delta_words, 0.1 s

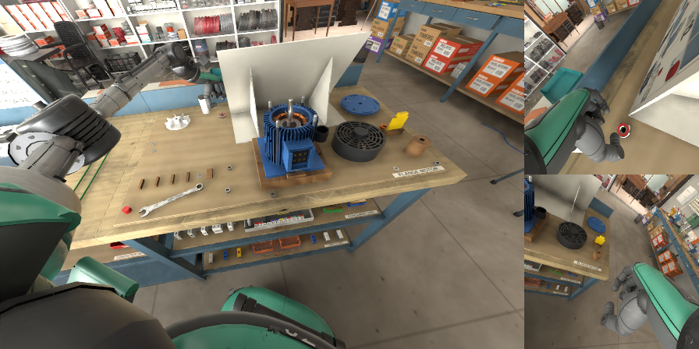R 425 137 97, 0 100 1, 19 -1 98, 11, tips 18 29 106, 17 66 108, 7 43 74, -10 40 66, -22 39 60. L -185 346 647, 11 99 -6, -44 -1 -90, 24, tips 16 -20 106, 17 -74 108, 6 -44 75, -10 -40 66, -21 -39 59. Base. Head 21 43. Camera 412, -4 77 63, 100 5 0

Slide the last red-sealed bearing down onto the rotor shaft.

R right 0 open 1t500499500i500500499m500500500r500500500l501500499 L left 1 down 6 tipaway 0t500500500i500500500m500500500r500500500l500500500 B500500500
